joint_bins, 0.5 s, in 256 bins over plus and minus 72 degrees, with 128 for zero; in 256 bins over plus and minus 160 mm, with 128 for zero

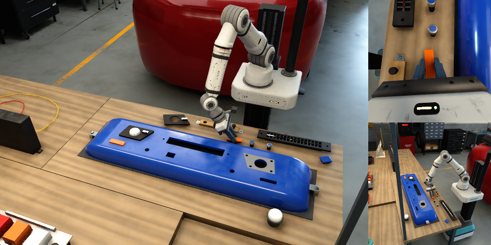R joints 18 41 118 -136 -47 -153, 482 -20 27, -7 56 -83, 99 13 0, 22. Torso joints 544. Base. Camera 1667 212 1060, -73 -30 -62, -36 93 -2

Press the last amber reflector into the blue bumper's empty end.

123 118 124 124 119 144 22 128 128 128 128
